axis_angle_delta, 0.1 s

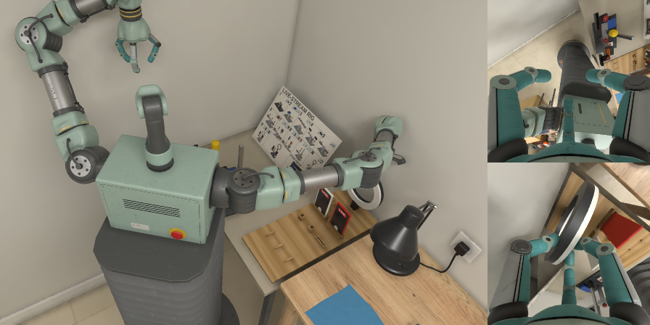R 456 -652 241, -1 0 -100, -66 75 1, 18, tips 0 -25 147, 9 8 145, -11 8 144. L 363 170 651, -1 0 -100, 69 -72 -1, 59, tips 0 38 139, 32 -19 139, -32 -19 139. Base. Camera -613 -287 1340, 68 7 -73, 17 -98 6

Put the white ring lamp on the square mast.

right position: 0.0 0.0 0.1; gripper: 0.3; thumb: 0.0 1.4 -0.5; index: -0.3 -1.3 -0.4; middle: 0.0 -0.8 -0.1
left position: 0.0 0.0 0.0; gripper: 5.9; thumb: 0.0 0.0 0.0; index: 0.0 0.0 0.0; middle: 0.0 0.0 0.0
base: 0.0 0.0 0.0
